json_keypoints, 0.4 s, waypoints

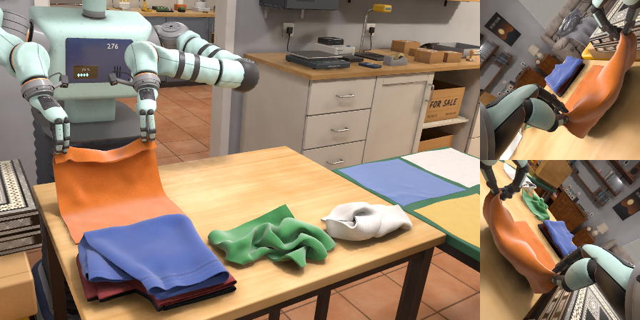R 470 -146 945, 6 1 -100, 97 22 6, 0, tips 11 35 103, 17 46 106, 2 46 105. L 469 46 946, 7 -1 -100, -98 20 -7, 0, tips 12 -36 103, 18 -46 105, 2 -46 104. Base. Camera 1452 -302 1311, -79 49 -37, 51 86 6
{"right": {"points": [463.5, -147.1, 1065.3, 460.4, -147.8, 944.9, 479.9, -143.4, 946.1], "thumb": [10.6, 34.8, 103.4], "index": [17.5, 46.3, 105.8], "middle": [1.9, 46.1, 104.5]}, "left": {"points": [460.9, 47.4, 1065.5, 459.7, 48.2, 945.1, 479.3, 44.1, 946.5], "thumb": [11.6, -36.2, 102.8], "index": [18.1, -45.7, 104.6], "middle": [2.4, -46.3, 103.9]}, "base": [0.0, 0.0, 0.000]}

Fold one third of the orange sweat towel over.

{"right": {"points": [445.9, -146.4, 1039.1, 434.6, -148.8, 919.2, 454.1, -144.4, 919.0], "thumb": [16.6, 62.7, 88.4], "index": [16.2, 24.3, 94.7], "middle": [3.6, 37.9, 100.5]}, "left": {"points": [445.2, 45.7, 1038.6, 434.7, 48.2, 918.7, 454.2, 44.2, 918.5], "thumb": [16.4, -61.0, 88.9], "index": [16.3, -27.7, 95.5], "middle": [3.6, -39.1, 100.5]}, "base": [-0.1, 0.0, 0.000]}
